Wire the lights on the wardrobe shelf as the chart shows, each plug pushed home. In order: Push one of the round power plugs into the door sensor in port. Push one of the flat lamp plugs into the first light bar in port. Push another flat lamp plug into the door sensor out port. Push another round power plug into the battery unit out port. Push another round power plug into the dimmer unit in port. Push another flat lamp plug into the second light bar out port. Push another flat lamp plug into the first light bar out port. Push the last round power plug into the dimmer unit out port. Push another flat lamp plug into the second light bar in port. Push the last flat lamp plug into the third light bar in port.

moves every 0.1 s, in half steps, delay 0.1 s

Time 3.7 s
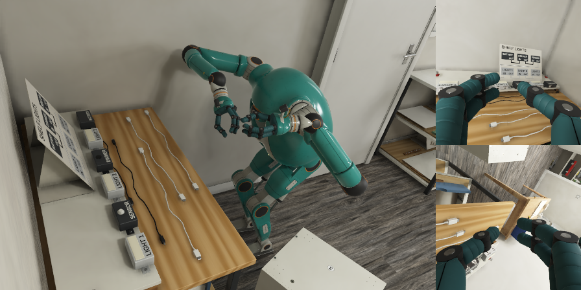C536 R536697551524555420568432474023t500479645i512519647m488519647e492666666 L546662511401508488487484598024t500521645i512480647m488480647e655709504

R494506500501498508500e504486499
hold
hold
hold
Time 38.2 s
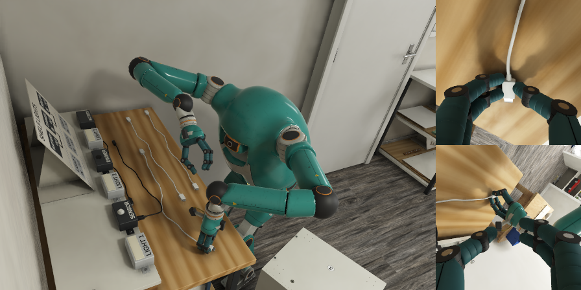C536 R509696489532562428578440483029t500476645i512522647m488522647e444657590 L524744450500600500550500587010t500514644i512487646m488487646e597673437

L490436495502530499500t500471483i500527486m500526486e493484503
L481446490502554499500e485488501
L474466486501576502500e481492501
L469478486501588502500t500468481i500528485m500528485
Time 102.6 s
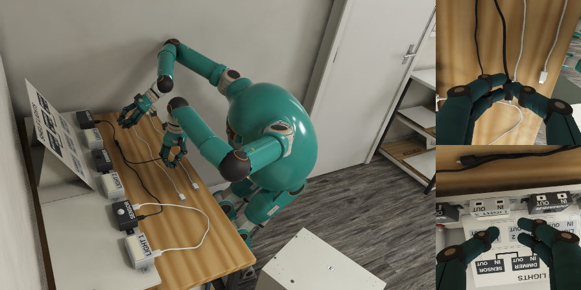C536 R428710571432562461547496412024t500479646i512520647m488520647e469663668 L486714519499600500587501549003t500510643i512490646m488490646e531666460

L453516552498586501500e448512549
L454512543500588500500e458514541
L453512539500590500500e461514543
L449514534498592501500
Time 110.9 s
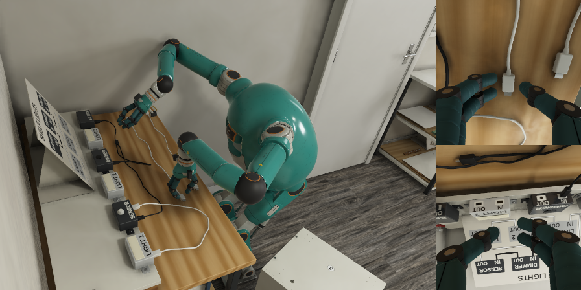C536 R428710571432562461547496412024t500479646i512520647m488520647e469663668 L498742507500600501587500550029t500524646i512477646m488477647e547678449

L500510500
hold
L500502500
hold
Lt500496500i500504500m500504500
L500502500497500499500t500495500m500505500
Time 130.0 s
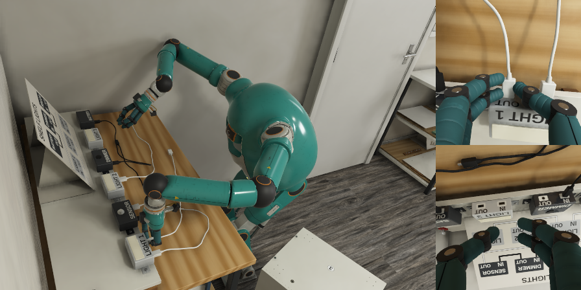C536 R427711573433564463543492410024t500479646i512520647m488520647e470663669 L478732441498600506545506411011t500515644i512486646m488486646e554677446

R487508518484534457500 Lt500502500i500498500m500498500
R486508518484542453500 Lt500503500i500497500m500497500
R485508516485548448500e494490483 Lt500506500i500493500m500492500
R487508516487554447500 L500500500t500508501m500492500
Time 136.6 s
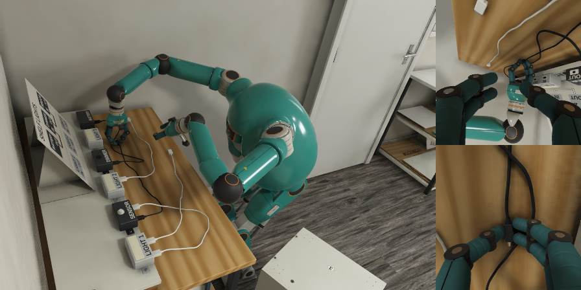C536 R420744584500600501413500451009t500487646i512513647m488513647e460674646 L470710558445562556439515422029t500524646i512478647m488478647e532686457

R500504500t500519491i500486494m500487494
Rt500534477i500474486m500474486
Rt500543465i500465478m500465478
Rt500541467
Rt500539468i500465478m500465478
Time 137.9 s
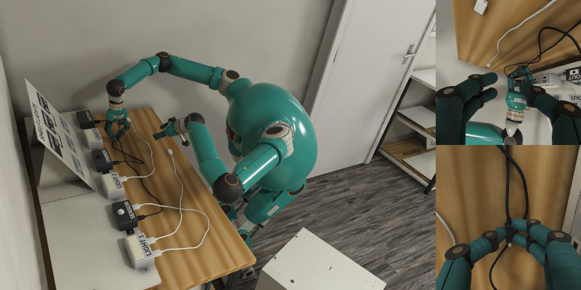C536 R420735584500600501414500450005t500491644i512512646m488512646e460672646 L470710558445562556439515422029t500524646i512478647m488478647e532686457

R513438472500434500500e503470480
R519458459500420500500e499482470
R521478454500414500500t500538470i500464477e496498467
R522490451500414500500e497500465
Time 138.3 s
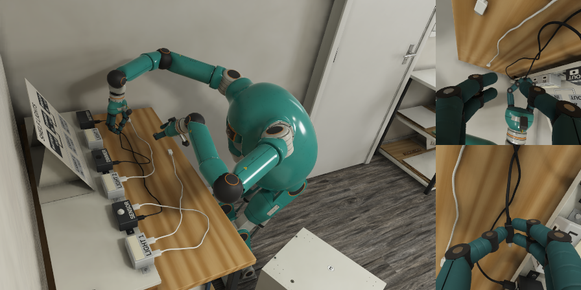C536 R423724577500600500448500414005t500491644i512512646m488512646e461666642 L470710558445562556439515422029t500524646i512478647m488478647e532686457

R521498449498414501500e497502465
R521500449498414501500e497506463
R523500447500416500500e498504460
R525504435500426500500
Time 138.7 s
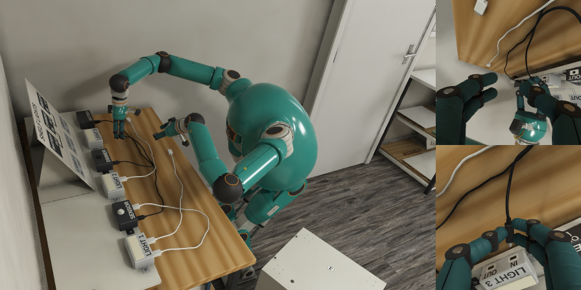C536 R428723566500600500511500401005t500491644i512512646m488512646e460667634 L470710558445562556439515422029t500524646i512478647m488478647e532687457

R525508424498440501500
R510522430498464501500
R491530443
R482532464
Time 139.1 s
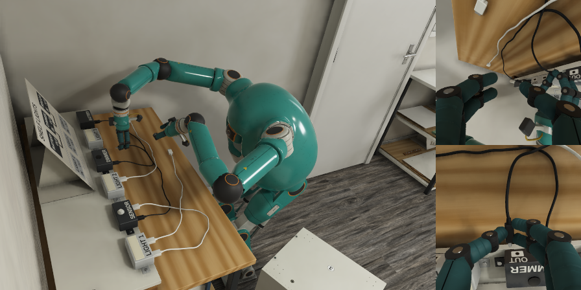C536 R431726551500600500546500411005t500491644i512512646m488512646e461669621 L470710558445562556439515422029t500524646i512478647m488478647e532686457

R482526481
R489514493
hold
R500500500501500502500t500538471m500464477
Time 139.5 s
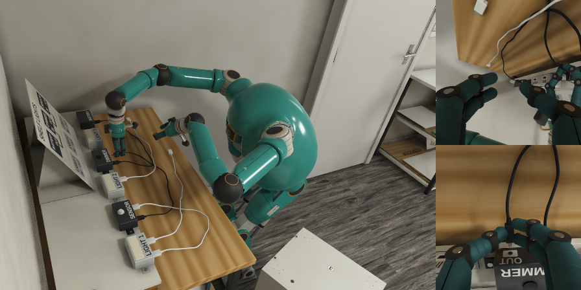C536 R428731547500600500546500411005t500491644i512512646m488512646e462673614 L470710558445562556439515422029t500524646i512478647m488478647e532686457

hold
hold
R495498498
R492500497
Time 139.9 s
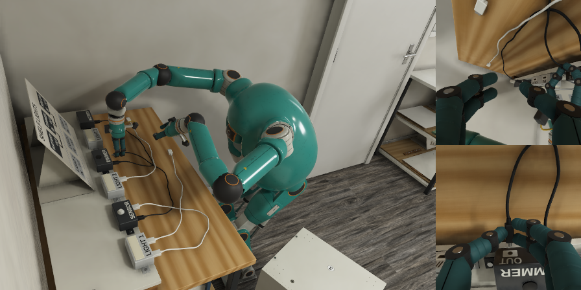C536 R428731547499600500546500411005t500490644i512512646m488512646e462673614 L470710558445562556439515422029t500524646i512478647m488478647e532686457

R492500495
R490500495
R490500495
R490500495
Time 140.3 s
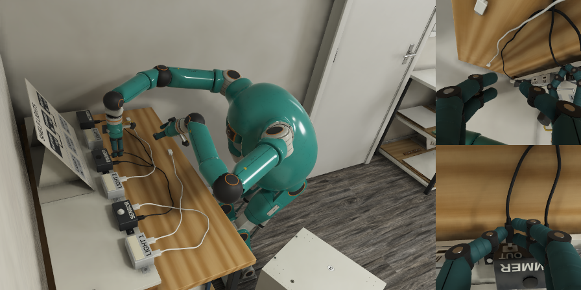C536 R426731546500600500546500411005t500490644i512512646m488512646e462673612 L470710558445562556439515422029t500524646i512478647m488478647e532686457

R490500495
R490500495
hold
hold
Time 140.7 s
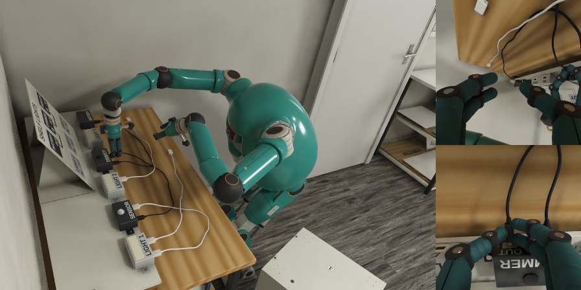C536 R425730545500600500546500411005t500490644i512512646m488512646e463674609 L470710558445562556439515422029t500524646i512478647m488478647e532686457

R490500495499500503500
R485500493498498505500
R482502492497496508500t500538472i500463476
R482502492495496508500
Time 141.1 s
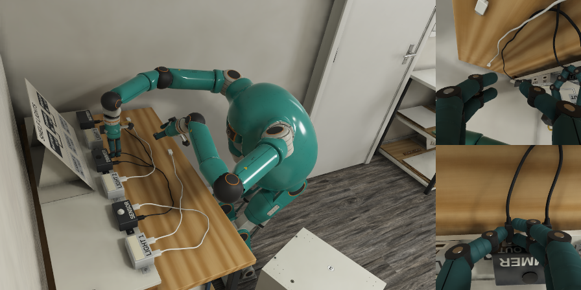C536 R424730545498600500547501412005t500490644i512512646m488512646e463674609 L471710558445562556439515422029t500524646i512478647m488478647e532686457

R482502492495496508500t500539468i500465479m500465479
R482502492
R482500492496500506500
R482500492497502503500
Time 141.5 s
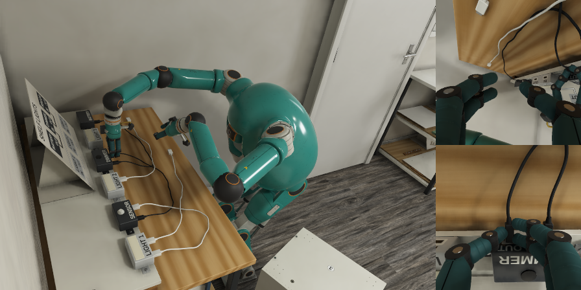C536 R423731544495600498550501413005t500490644i512512646m488512646e463674610 L471710558445562556439515422029t500524646i512478647m488478647e532686457

R490500495499504498500
R497498499502508495500
R499498498504508494500
R502498499504506494500
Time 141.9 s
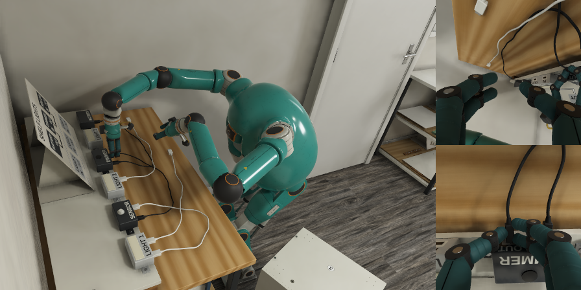C536 R424731545498600499548500412005t500491644i512512646m488512646e463674610 L470710558445562556439515422029t500524646i512478647m488478647e532686457

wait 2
R500500500
hold
Rt500532478i500472485m500473485 L501500502
Rt500512494i500490496m500490496 L508506514493504498500
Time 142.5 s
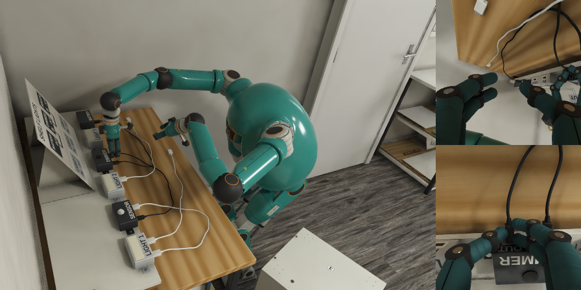C536 R424731545499600500547501412005t500491644i512512646m488512646e463674608 L470710558445562556439515422029t500524646i512478647m488478647e532686457

Rt500499500i500501500m500501500 L516512530485506495500
Rt500498500i500502500m500502500 L519512538473512491500
Rt500497500i500503500m500503500 L517512539463516488500
Rt500497500i500504500m500504500 L515514539456522485500
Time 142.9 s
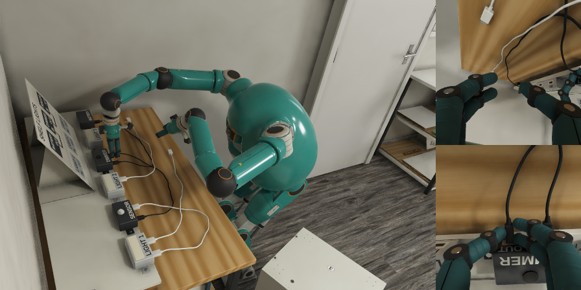C536 R424730545499600500546501411009t500488644i512514647m488514646e463674608 L473712563450570551435509425029t500524646i512478647m488478647e525684463

R500496500t500490501i500508500m500509500 L516518541452526480500
R503484501i500506500m500510500 L516522541452530475500
R505466502498500501500m500510500e500478513 L515526539453532473500
R505448509491502504500i500502500e494466534 L513530534456532474500
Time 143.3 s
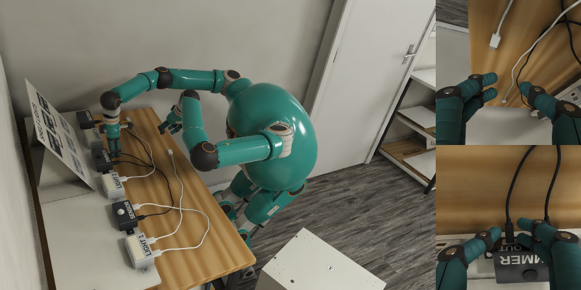C536 R424729545499600500546501411023t500480645i512521647m488521646e463673609 L477717571470590531421495438029t500524646i512478647m488478647e511673481

R504436516481504507500t500498500m500500501e488462564 L511536528460532472500
R494438517465508515500m500497500e485474602 L506544521467528474500
R485450516452512520500 L504550516475522479500
R478454517444512521500 L501546508485512489500
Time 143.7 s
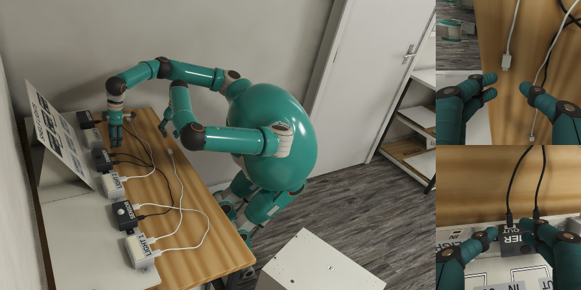C536 R424717547492599486543490410030t500477645i512522647m488525647e461667622 L480725577495600506408498461029t500524646i512478647m488478647e502671501

R478462517441512520500m500499500 L501540502
R480460514441512520500 L500522500
R479460512441510520500
R479460512444508517500
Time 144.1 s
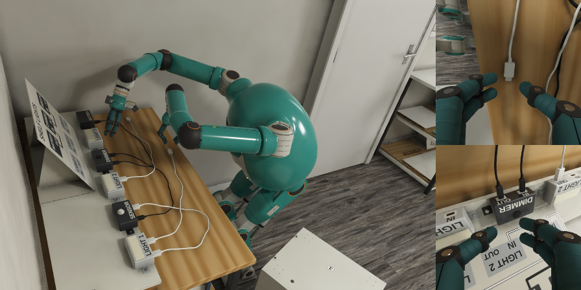C536 R419707549474581447539459418029t500476645i512523647m488523646e461670649 L481733578500600500406500466029t500524646i512478647m488478647e500674505

R479464512452506514500e518522566 L498498501500500500500
R476464511463504510500e514510544 Le501494502
R478464508477502507500
R487472505489502504500
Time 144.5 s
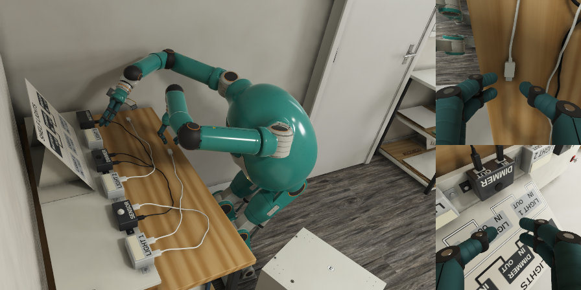C536 R414699551464555424541436435029t500476645i512523647m488523647e465675664 L481733578500600500406500466029t500524646i512478647m488478647e500674506

R496498501
L500500500
hold
hold
hold
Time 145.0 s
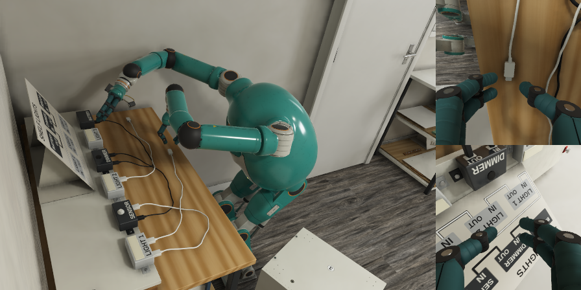C536 R412695552462550422542434437029t500476645i512523647m488523647e466674665 L481733578500600500406500466029t500524646i512478647m488478647e500674506

hold
R499502498
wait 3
L502518493500502500500
L502536489500504500500
R500500500 L501546487
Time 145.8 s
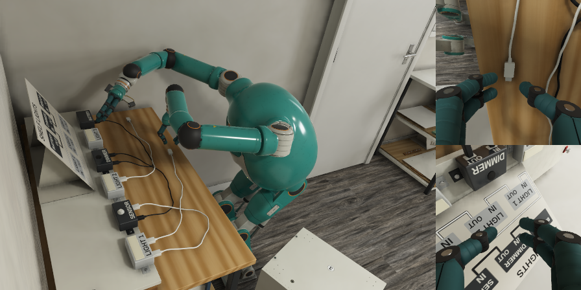C536 R412695552462550422542434437029t500476645i512523647m488523647e465674665 L481734577500600500406500467029t500524646i512478647m488478647e501675505

L502544489500502500500
L502534493
L501524497
L500512500
